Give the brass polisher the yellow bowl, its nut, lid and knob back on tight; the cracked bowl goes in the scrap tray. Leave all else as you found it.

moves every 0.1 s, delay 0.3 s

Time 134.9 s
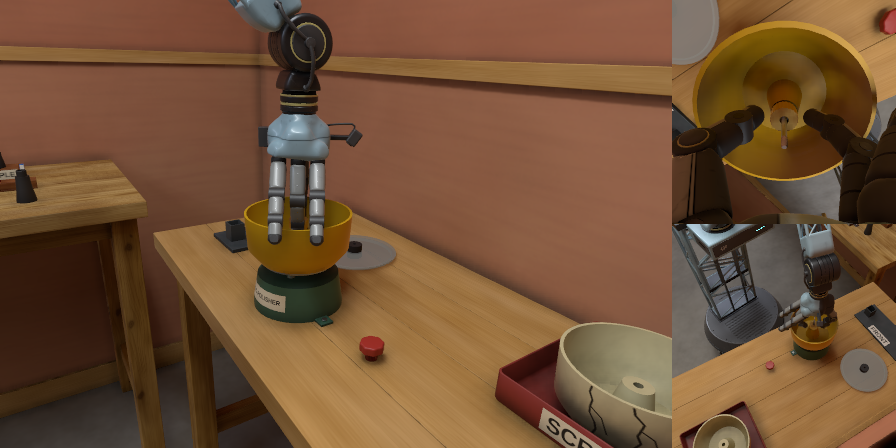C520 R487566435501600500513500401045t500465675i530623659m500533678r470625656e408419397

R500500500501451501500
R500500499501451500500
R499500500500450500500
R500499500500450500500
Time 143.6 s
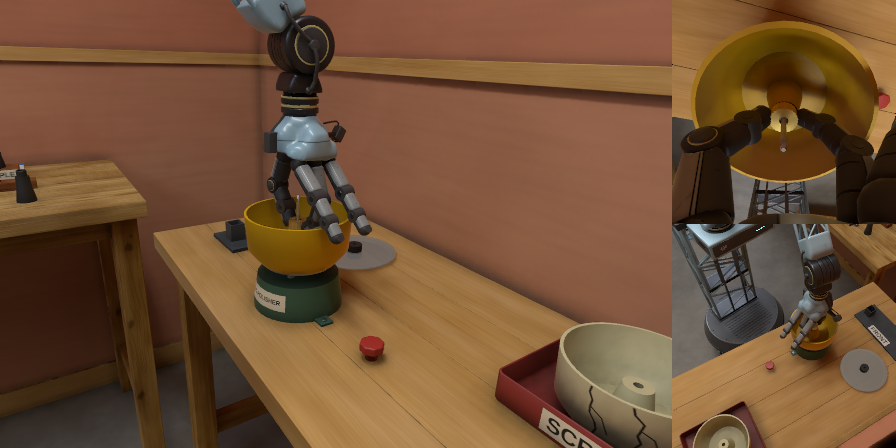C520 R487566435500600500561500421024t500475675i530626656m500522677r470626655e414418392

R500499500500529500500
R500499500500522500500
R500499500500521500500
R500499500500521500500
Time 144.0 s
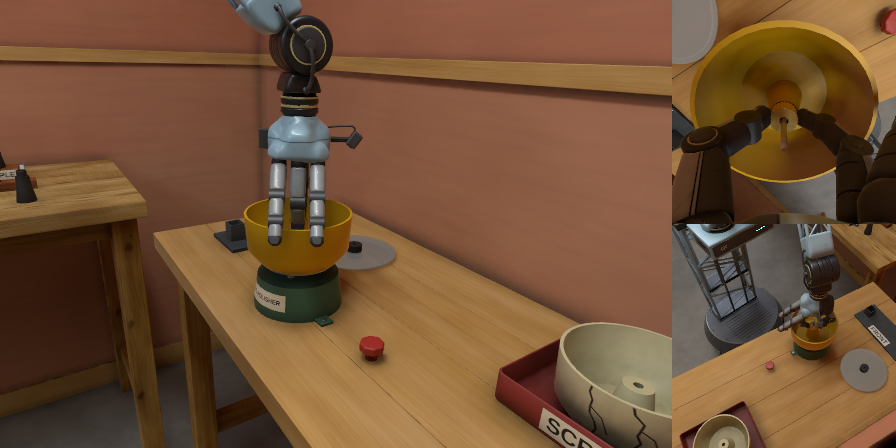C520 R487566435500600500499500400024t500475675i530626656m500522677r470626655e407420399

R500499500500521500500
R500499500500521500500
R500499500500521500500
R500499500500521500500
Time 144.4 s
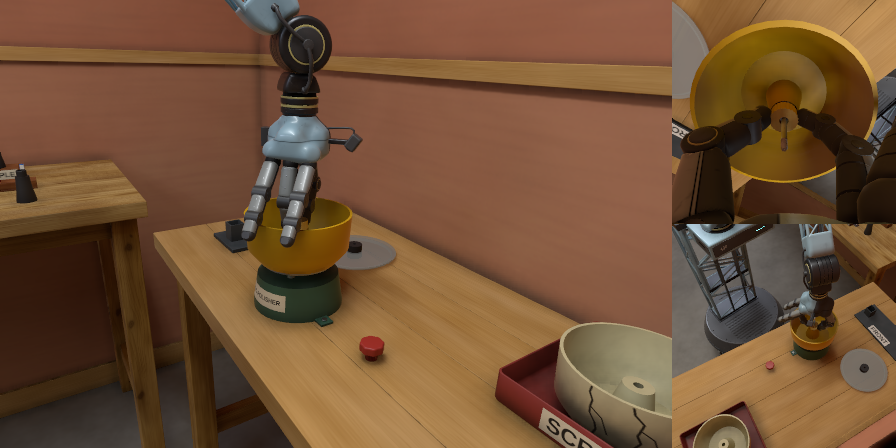C520 R487566435500600500468500405024t500475675i530626656m500522677r470626655e404422402

R500499501500521500500
R500499501500521499500
R500499501500521499500
R501499500500522500500
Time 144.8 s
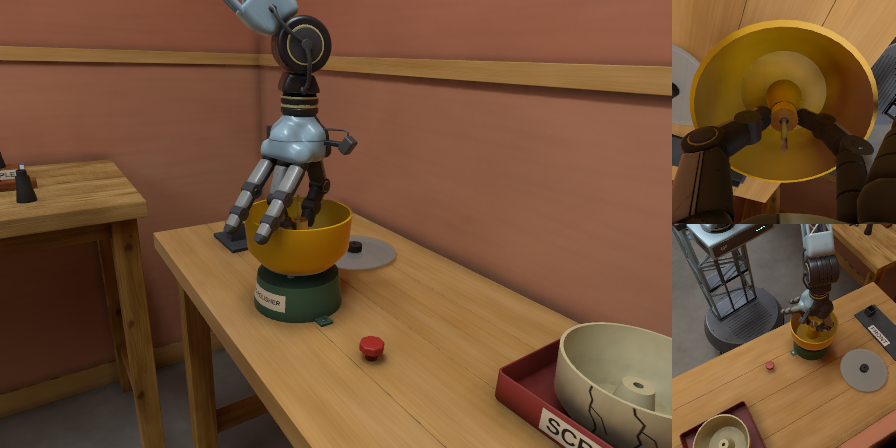C520 R487566435500600500442500419024t500475675i530626656m500522677r470626655e402424405

R500500500500498500500
hold
hold
hold
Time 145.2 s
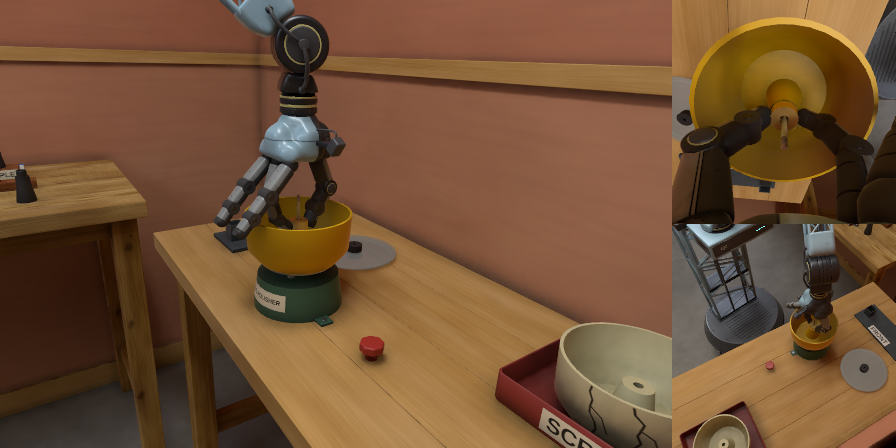C520 R486566435500600500421500439024t500475675i530626656m500523677r470626655e399426409

hold
Rt500521491m500466484
R502499498t500509497m500485495
Rt500499500i500501500m500499500
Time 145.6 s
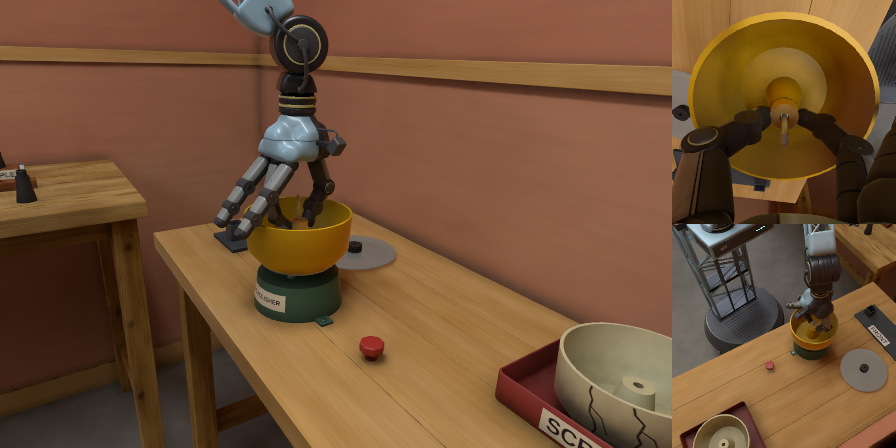C520 R486566436500600500426500432024t500475674i530626656m500522677r470626655e399425408

Rm500501500
R502499498
Rt500499500
Rt500498500i500499501m500500499
R500500499500500500500t500493500i500500501m500505499
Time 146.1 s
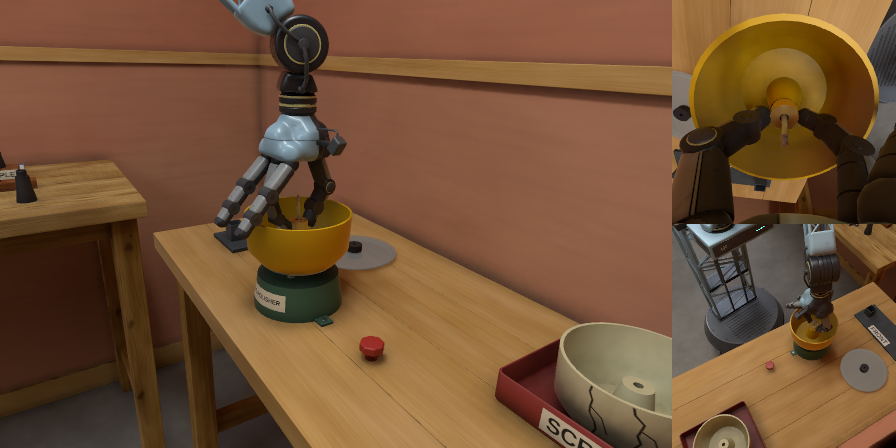C520 R486566435500600500426500432028t500474675i530625656m500525678r470626655e399425408

R500496499t500488501m500511500r500499501
R500485500t500486501i500499501m500514501
R500472500t500491501m500510501r500499501
R500461500m500505500r500499501
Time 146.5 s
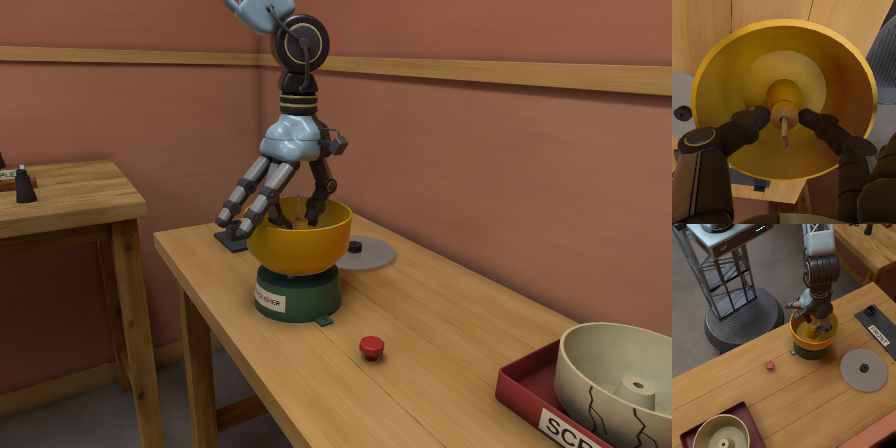C520 R487566435501600500427500432032t500471675i530626656m500527677r470626655e399425407

R501459502500497500500t500498500m500501500
R505464508500491500500i500502498
R510474518500481500500
R517486530499470501500
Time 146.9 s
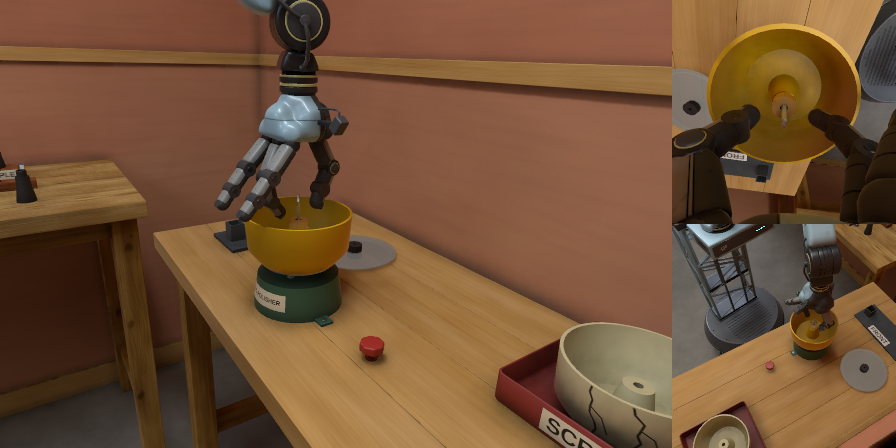C520 R486556435501600500427501432056t500460676i530623658m500539678r470625656e396420404

R521494540499461501500
R524499545500456500500i500503497
R524500546501455500500
R525502546501454500500
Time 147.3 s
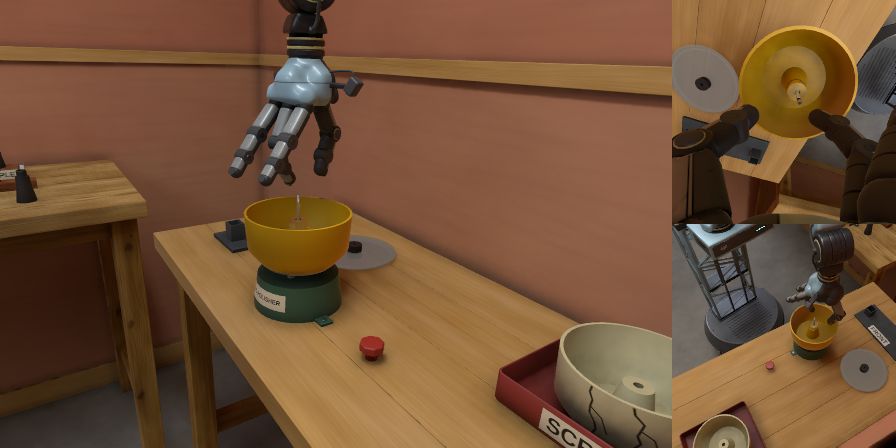C520 R490545442501600500445500416058t500459676i530623659m500540678r470625657e397418401

R525506546501454500500
R524510546501455500500
R523513544501455500500
R523516543501455501500
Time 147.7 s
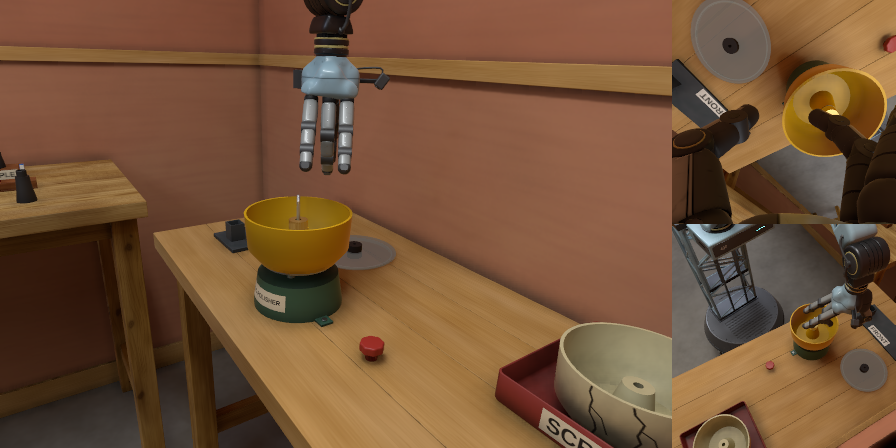C520 R500544460500600499505499400058t500458676i530623659m500539678r470625657e410427405

R521519539502457501500
R517521530502465500500
R510526520502475500500
R505536511501486500500
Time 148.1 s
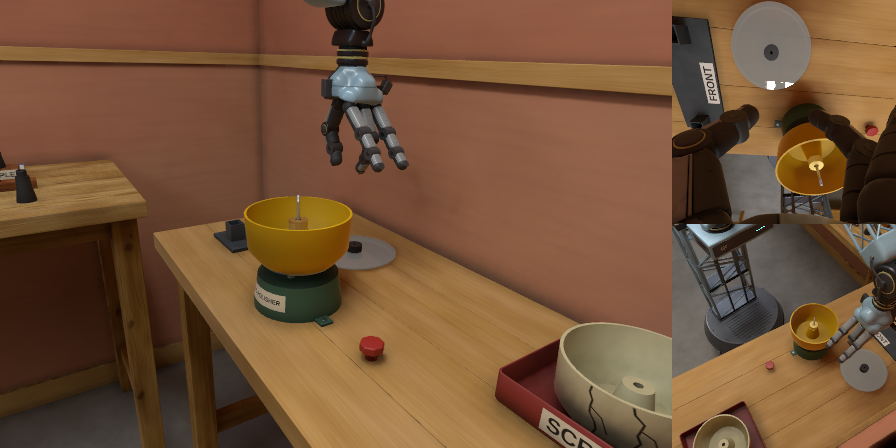C520 R509549478500600498564499423058t500458676i530622659m500539678r470625657e424441411

R502548506
R502554502
R501553501
R500547500
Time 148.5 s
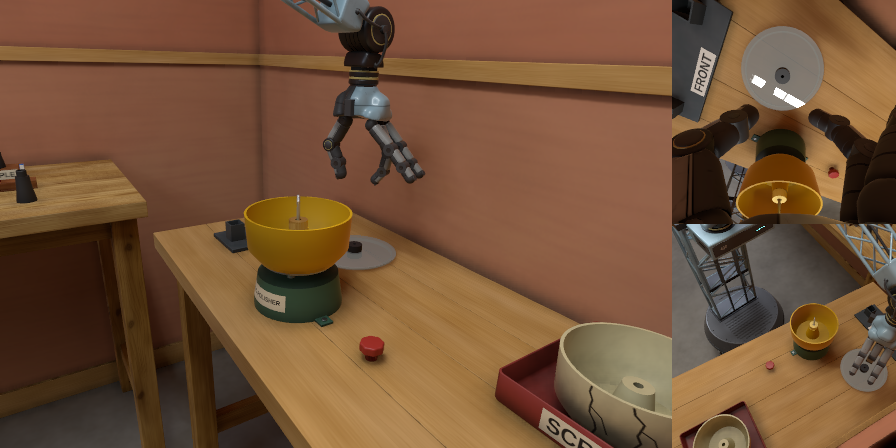C520 R514560487500600499588500453058t500458676i530622659m500539678r470625657e433453414

R499537500
R500525500
R500515499
R500507499
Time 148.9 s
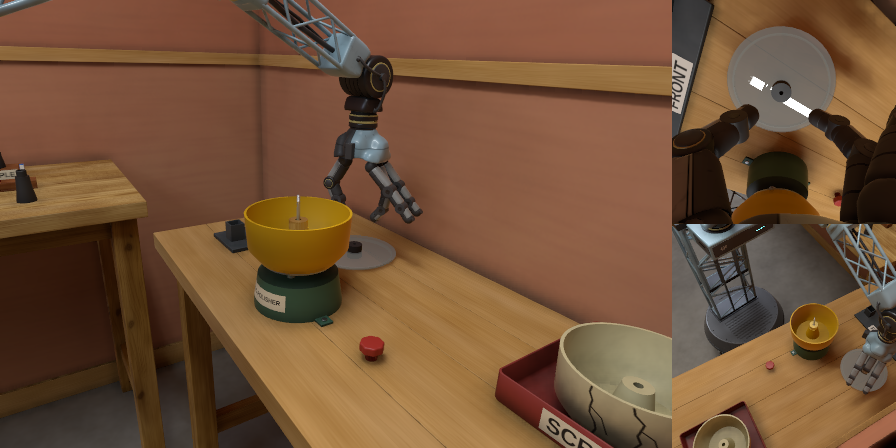C520 R515581488499600499589500454058t500458676i530622659m500539678r470625657e436464418

hold
hold
hold
R499510501t500501500i500502498m500499500
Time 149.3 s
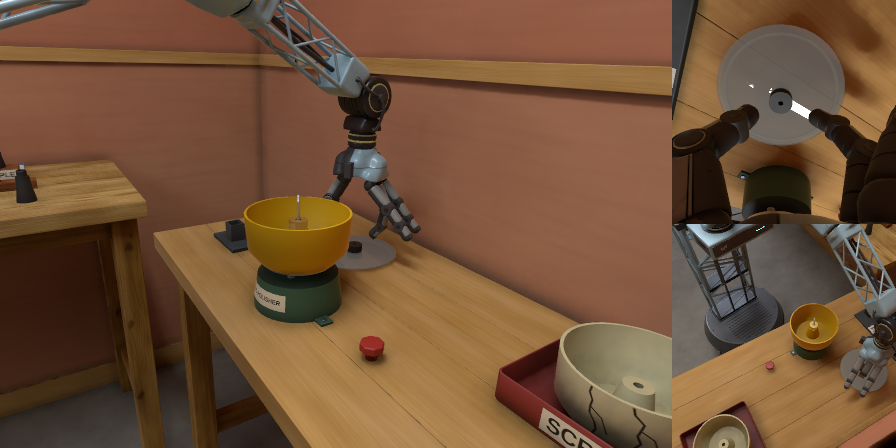C520 R515588488500600500589500453058t500458676i530622659m500539678r470625657e437467419

R498520502t500505500m500496500
R498525502500499500500t500508500m500492500
R499518502t500511500m500490500
R500509500t500512500m500489500
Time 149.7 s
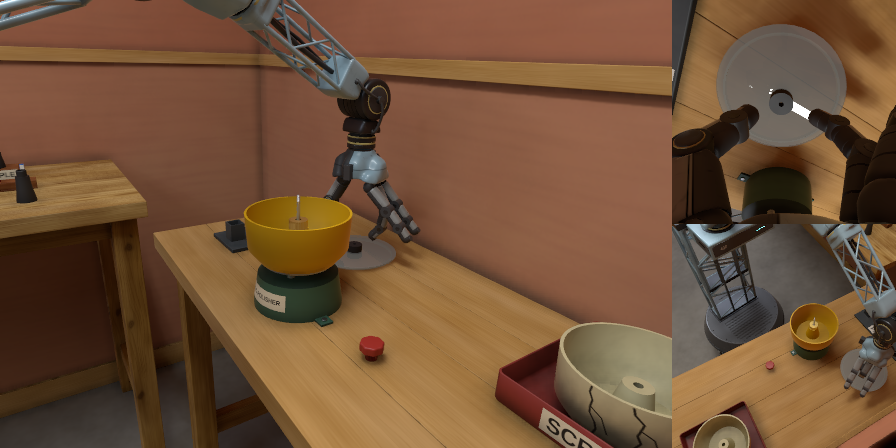C520 R514591488500600500589500453057t500459676i530622659m500539678r470625657e437468419

R500503500t500511500m500489500
Rt500504499i500502498m500493499r500498502
Rt500509497i500499501m500486495r500493506
Rt500514495i500496503m500477491r500493506
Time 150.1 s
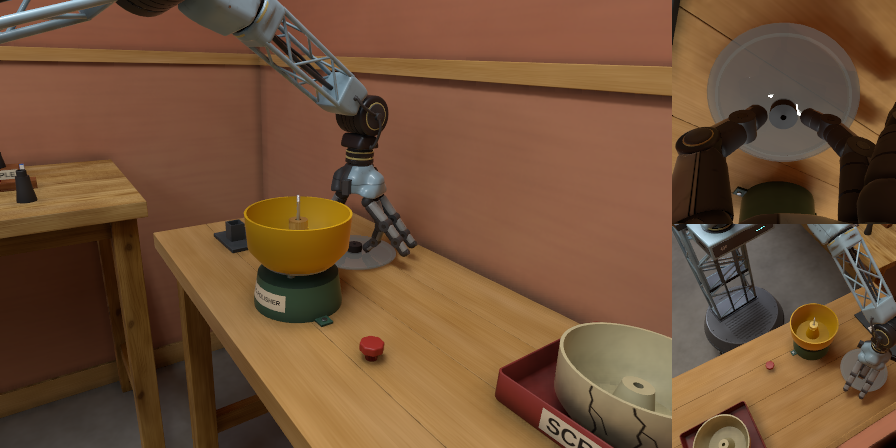C520 R514597489500600500589500454034t500470676i530621660m500528678r470625657e438473421

Rt500516494i500493506m500477491r500492506
Rt500517494i500492506m500476491r500492506
Ri500492506r500492506
Ri500493505r500492505
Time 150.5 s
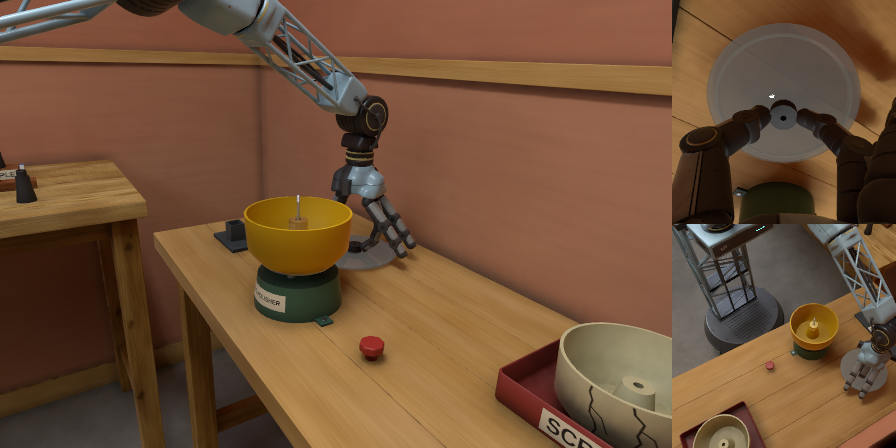C520 R514597489500600500589500454027t500473675i530618663m500523677r470619662e438473421

Ri500494504r500492505
Rr500492505
R500493500r500492505
R500482499i500498501r500492504
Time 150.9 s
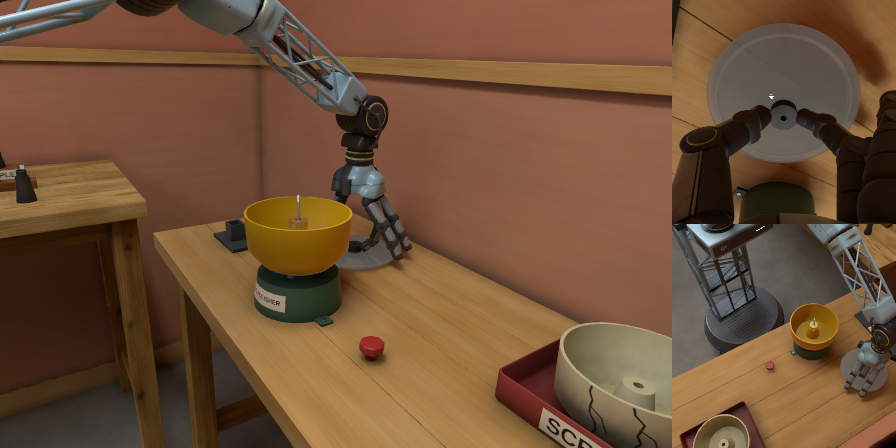C520 R514597489500600500589500454027t500473675i530609669m500523677r470609669e438473421

R499467498
R498455496i500497501r500496502
R497447494500499500500i500497502r500496502
R496445491500496500500i500496502
